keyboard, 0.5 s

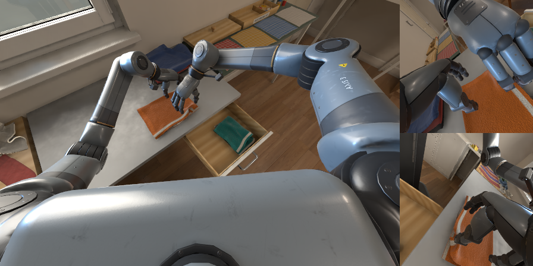R -54 496 385, -2 100 -2, -77 -3 -63, 69, tips 17 3 124, 27 89 125, 6 90 125, -16 90 121. L -124 497 472, 2 100 2, -78 3 -63, 70, tips 17 -3 123, 27 -89 124, 6 -90 125, -16 -90 121. Base. Head -5 64. Camera 1356, 0 90 44, 100 0 0

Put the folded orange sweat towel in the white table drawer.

R> a67 f18 w9 q1 x1 L> a66 f19 w9 q1
